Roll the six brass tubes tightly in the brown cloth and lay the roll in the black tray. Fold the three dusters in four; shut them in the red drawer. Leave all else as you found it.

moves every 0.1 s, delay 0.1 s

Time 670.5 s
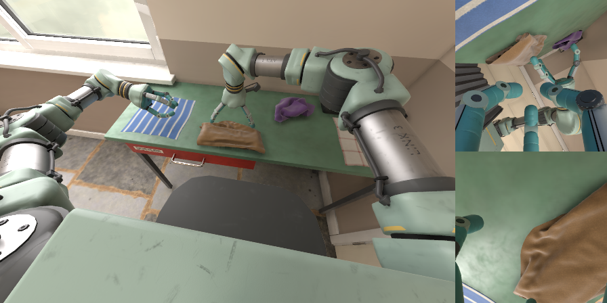C557 R505614371502598521484521403142t500430646i582547640m420547641e558543315 L445600366593534485516500599026t500521647i518490646m482490646e382571305 E510556

Ri491495504m510494504
Ri493496502m508495502
Rt500499500i494496501m507496501
Ri494496501m507496501
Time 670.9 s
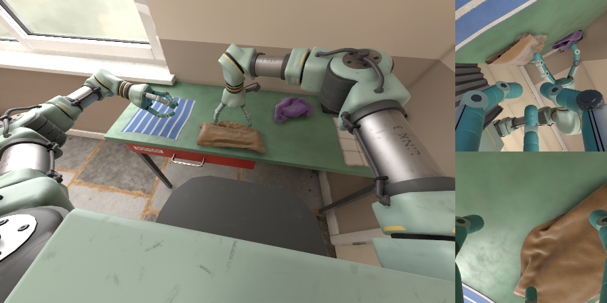C557 R505614371502598521484521403137t500430646i570541646m432539646e558543315 L445600366593534485516500599026t500521647i518490646m482490646e382571305 E510556

Rt500498500i493496501m507496500
Rt500497501i493496501m507496501
Rt500496500i493496500m504497500
Ri495497500m502499500
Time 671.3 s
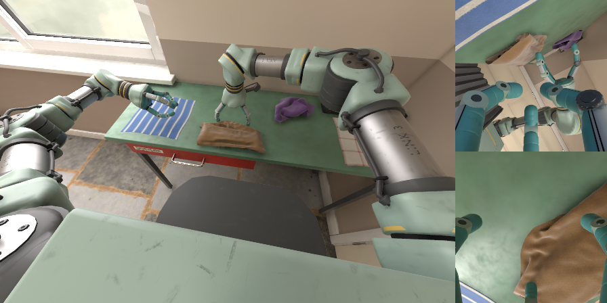C557 R505614371502598521484521403126t500427647i562536647m440534647e558543315 L445600366593534485516500599026t500521647i518490646m482490646e382571305 E510556

Rt500499500
hold
R501499499
R501501499
R501504499501500499500
R501507499
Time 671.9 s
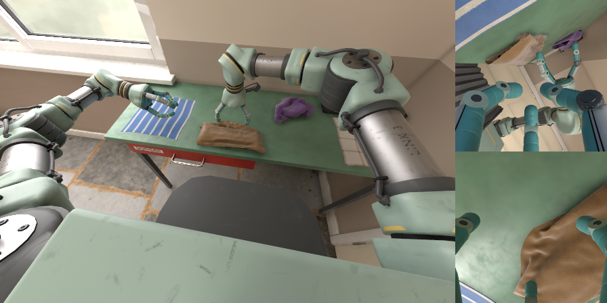C557 R505614371502598521484521403124t500425647i559534647m442534647e558543315 L445600366593534485516500599026t500521647i518490646m482490646e382571305 E510556

R500509499502500499500
R501510499502500500500
R501510499502500500500
R501510499502500500500
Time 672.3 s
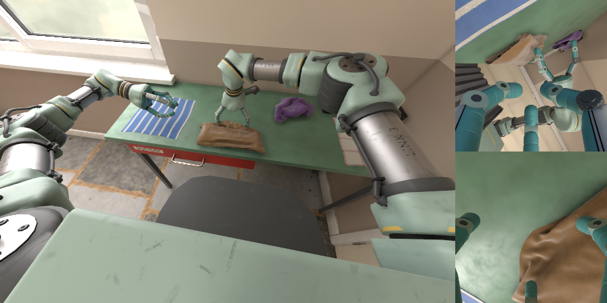C556 R503616372503597522485522404124t500425647i559534647m442534647e556544316 L443600366593534485516500599026t500521647i518490646m482490646e381570305 E510556

R501510500502500500500
R501510500502500500500
R501509499502500500500
R501508499
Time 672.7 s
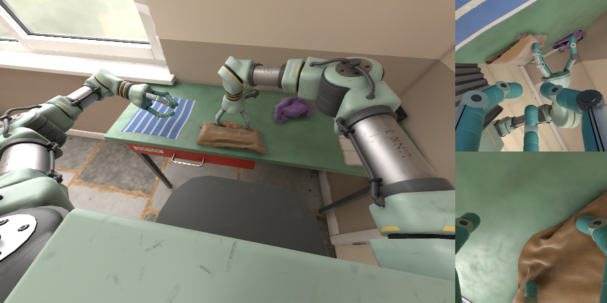C557 R505621372503597524485524404124t500425647i559534647m442534647e558547315 L445600366593534485516500599026t500521647i518490646m482490646e382571305 E510556

hold
R501502499501500500500
hold
hold
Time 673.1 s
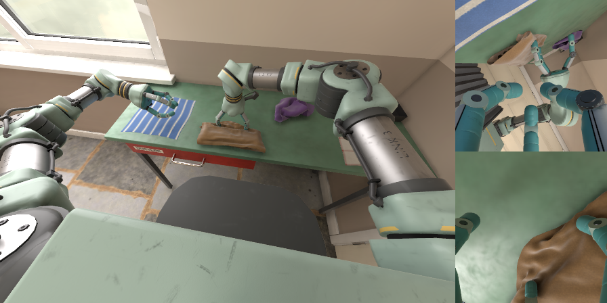C557 R505622372504597525484525404124t500425647i559533646m442534647e558548315 L445600366593534485516500599026t500521647i518490646m482490646e382571305 E510556

hold
R501501501
R502501503
R502502505
R502502507m501499500
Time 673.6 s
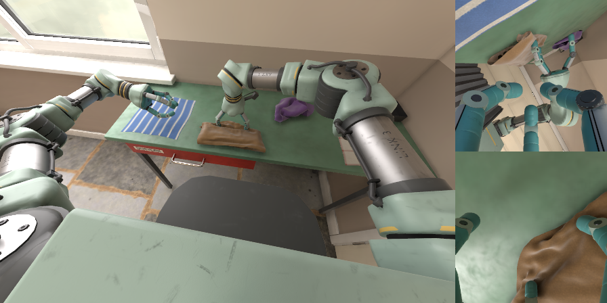C557 R505622372504597525484525404124t500425647i559534646m442534646e557548315 L445600366593534485516500599026t500521647i518490646m482490646e382571305 E510556

R502502509
R503501510m502498501
R503501510502500501500
R503501510m501498501
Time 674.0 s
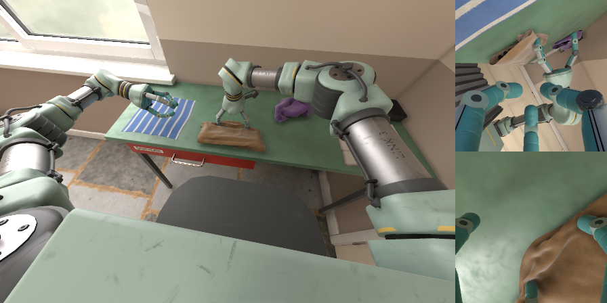C557 R506622375504597525484525404125t500425647i560534646m442534646e556549315 L445600366593534485516500599026t500521647i518490646m482490646e382571306 E510556

R503501510
R503502510
R503502510
R502502509502500500500m500501500
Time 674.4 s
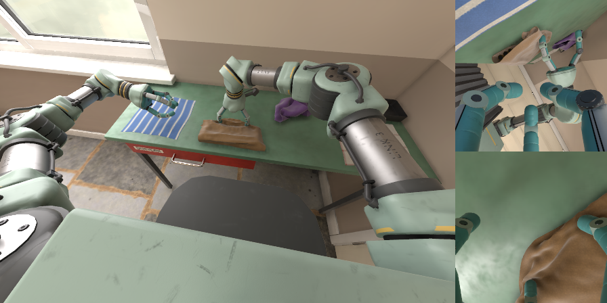C557 R506622378504597526484526405124t500425647i560534646m442533647e554550315 L445600366593534485516500599026t500521647i518490646m482490646e382571306 E510556

R502502509m499502499
R502502509m499502499
R503502508m499501499
R502502507
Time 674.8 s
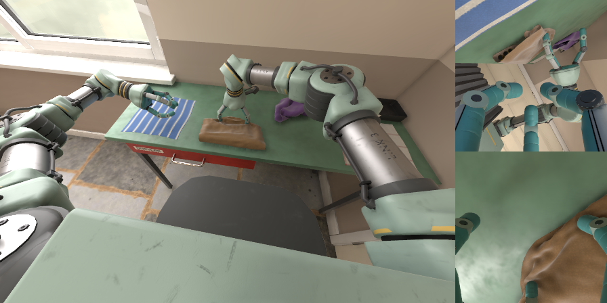C557 R507622381504596526484527405125t500425647i560534646m441535646e552550316 L445600366593534485516500599026t500521647i518490646m482490646e382571306 E510556

Rm501498500
Rm502496501
Rm503495502
Rm503495503
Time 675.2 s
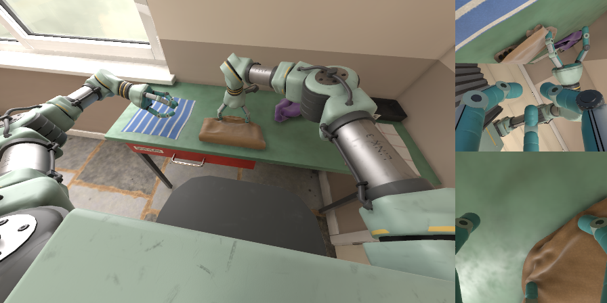C556 R505621384504596526485527405125t500425647i560535646m441534646e549550316 L443600367593534485516500599026t500521647i518490646m482490646e381570305 E510556

hold
Rm503497502
Rm503498501
Rm503500500
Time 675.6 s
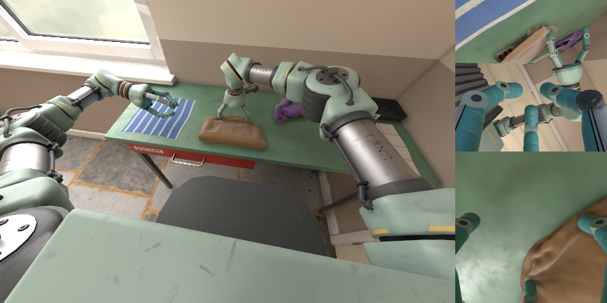C557 R507622383504596526484527405124t500425647i561534646m442532648e551551316 L445600367593534485516500599026t500521647i518490646m482490646e382571306 E510556

R502502500m502501498
Rm502502497 L501500498500500501500t500508500i508496500m493496500
Rm501503497 L502502497501500502500t500513500i512493500m488493500
Rm499502499 L504506496501500505500
